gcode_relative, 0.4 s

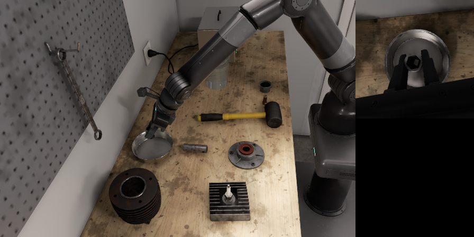R 722 264 956, 56 10 -82, 19 -98 0, 25. Camera 381 945 1658, 24 -71 -66, -97 -22 -12

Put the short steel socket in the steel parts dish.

G91 G1 X0.3 Y0.3 Z-42.1 A0.4 B0.3 C-0.5 S0.0
